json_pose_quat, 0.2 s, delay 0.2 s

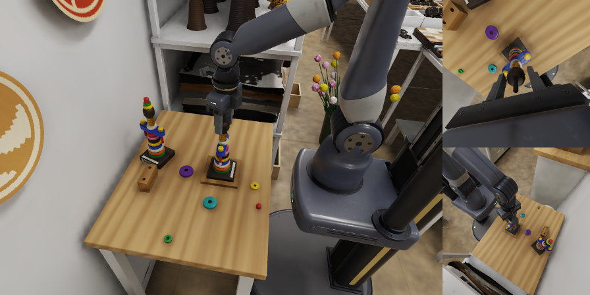R 406 -14 208, 0 0 -100, -35 -94 0, 47. Base. Camera 310 577 677, 12 -72 -68, -98 -19 2
{"arm": {"position": [0.406, -0.014, 0.208], "rotation": [0.002, -0.984, 0.179, -0.001], "gripper": 0.047}, "base": [0.000, 0.000, 0.000]}

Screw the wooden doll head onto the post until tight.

{"arm": {"position": [0.407, -0.014, 0.208], "rotation": [0.001, -0.983, 0.183, -0.001], "gripper": 0.026}}
